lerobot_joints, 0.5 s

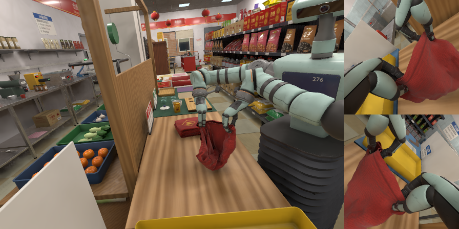R joints 58 71 -39 118 105 -76 29, 468 -183 1023, 0 0 -100, 64 77 0, 1, tips 11 30 106, 17 43 106, 4 44 107. L joints 89 18 -64 108 101 -138 150, 415 -82 1024, 0 0 -100, -100 -1 0, 0, tips 11 -37 102, 20 -46 105, 3 -48 105. Torso joints 255. Base. Camera 842 330 1333, -39 -84 -37, -89 45 -10
{"right_j1.pos": 57.8, "right_j2.pos": 70.7, "right_j3.pos": -39.1, "right_j4.pos": 118.1, "right_j5.pos": 104.8, "right_j6.pos": -76.4, "right_j7.pos": 28.6, "right_grip.pos": 1, "right_thumb_x.pos": 10.7, "right_thumb_y.pos": 30.0, "right_thumb_z.pos": 105.8, "right_index_x.pos": 17.0, "right_index_y.pos": 43.2, "right_index_z.pos": 105.7, "right_middle_x.pos": 4.0, "right_middle_y.pos": 43.9, "right_middle_z.pos": 106.8, "left_j1.pos": 89.0, "left_j2.pos": 17.8, "left_j3.pos": -64.3, "left_j4.pos": 108.2, "left_j5.pos": 100.8, "left_j6.pos": -138.4, "left_j7.pos": 150.0, "left_grip.pos": 0, "left_thumb_x.pos": 10.5, "left_thumb_y.pos": -37.4, "left_thumb_z.pos": 101.9, "left_index_x.pos": 19.8, "left_index_y.pos": -45.8, "left_index_z.pos": 104.8, "left_middle_x.pos": 3.4, "left_middle_y.pos": -48.0, "left_middle_z.pos": 104.7, "t1.pos": 254.8, "forward.pos": 0.0, "left.pos": 0.0, "turn_left.pos": 0.0}

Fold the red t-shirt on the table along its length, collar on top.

{"right_j1.pos": 59.1, "right_j2.pos": 71.6, "right_j3.pos": -42.1, "right_j4.pos": 117.7, "right_j5.pos": 104.8, "right_j6.pos": -74.0, "right_j7.pos": 27.8, "right_grip.pos": 0, "right_thumb_x.pos": 14.2, "right_thumb_y.pos": 49.8, "right_thumb_z.pos": 98.9, "right_index_x.pos": 16.4, "right_index_y.pos": 31.6, "right_index_z.pos": 100.7, "right_middle_x.pos": 4.2, "right_middle_y.pos": 35.8, "right_middle_z.pos": 102.7, "left_j1.pos": 97.4, "left_j2.pos": 21.4, "left_j3.pos": -73.2, "left_j4.pos": 108.2, "left_j5.pos": 98.9, "left_j6.pos": -122.9, "left_j7.pos": 146.6, "left_grip.pos": 0, "left_thumb_x.pos": 15.7, "left_thumb_y.pos": -55.7, "left_thumb_z.pos": 92.4, "left_index_x.pos": 16.3, "left_index_y.pos": -30.2, "left_index_z.pos": 96.9, "left_middle_x.pos": 3.8, "left_middle_y.pos": -40.7, "left_middle_z.pos": 100.8, "t1.pos": 268.5, "forward.pos": -0.2, "left.pos": -0.1, "turn_left.pos": 0.0}
